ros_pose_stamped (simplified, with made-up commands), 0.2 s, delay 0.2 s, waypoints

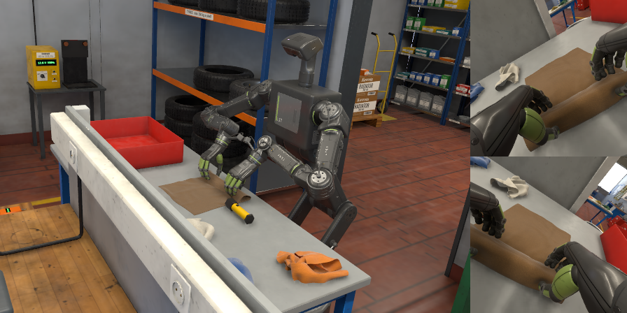R 405 -77 879, 2 17 -98, 100 9 3, 35, tips 15 22 124, 21 71 125, 4 73 125, -13 68 122, -28 69 109. L 388 71 879, 4 -17 -98, -100 -9 -2, 40, tips 15 -20 124, 21 -74 126, 4 -74 125, -13 -75 122, -28 -77 109. Base. Camera 1341 1493 1670, -52 -78 -36, -85 53 8
right_pose: {position: {x: 0.4053, y: -0.0768, z: 0.8792}, orientation: {x: -0.671, y: -0.737, z: -0.070, w: 0.053}}
right_gripper: {position: 0.0347}
right_thumb: {thumb_x: 0.0150, thumb_y: 0.0219, thumb_z: 0.1238}
right_index: {index_x: 0.0206, index_y: 0.0705, index_z: 0.1251}
right_middle: {middle_x: 0.0044, middle_y: 0.0728, middle_z: 0.1251}
right_ring: {ring_x: -0.0129, ring_y: 0.0678, ring_z: 0.1218}
right_little: {little_x: -0.0277, little_y: 0.0688, little_z: 0.1091}
left_pose: {position: {x: 0.3884, y: 0.0708, z: 0.8789}, orientation: {x: 0.734, y: -0.674, z: 0.073, w: 0.051}}
left_gripper: {position: 0.0398}
left_thumb: {thumb_x: 0.0153, thumb_y: -0.0195, thumb_z: 0.1245}
left_index: {index_x: 0.0210, index_y: -0.0743, index_z: 0.1256}
left_middle: {middle_x: 0.0040, middle_y: -0.0744, middle_z: 0.1253}
left_ring: {ring_x: -0.0126, ring_y: -0.0748, ring_z: 0.1218}
left_little: {little_x: -0.0277, little_y: -0.0767, little_z: 0.1091}
base: {forward: 0.0000, left: 0.0000, turn_left: 0.000}

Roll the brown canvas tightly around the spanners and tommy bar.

right_pose: {position: {x: 0.4089, y: -0.0765, z: 0.8746}, orientation: {x: -0.673, y: -0.733, z: -0.031, w: 0.088}}
right_gripper: {position: 0.0372}
right_thumb: {thumb_x: 0.0150, thumb_y: 0.0210, thumb_z: 0.1243}
right_index: {index_x: 0.0206, index_y: 0.0731, index_z: 0.1251}
right_middle: {middle_x: 0.0043, middle_y: 0.0741, middle_z: 0.1251}
right_ring: {ring_x: -0.0129, ring_y: 0.0726, ring_z: 0.1217}
right_little: {little_x: -0.0278, little_y: 0.0748, little_z: 0.1091}
left_pose: {position: {x: 0.3914, y: 0.0709, z: 0.8757}, orientation: {x: 0.736, y: -0.670, z: 0.036, w: 0.090}}
left_gripper: {position: 0.0381}
left_thumb: {thumb_x: 0.0153, thumb_y: -0.0205, thumb_z: 0.1245}
left_index: {index_x: 0.0210, index_y: -0.0733, index_z: 0.1256}
left_middle: {middle_x: 0.0040, middle_y: -0.0734, middle_z: 0.1252}
left_ring: {ring_x: -0.0126, ring_y: -0.0738, ring_z: 0.1218}
left_little: {little_x: -0.0277, little_y: -0.0757, little_z: 0.1091}
base: {forward: -0.0003, left: 0.0000, turn_left: 0.000}
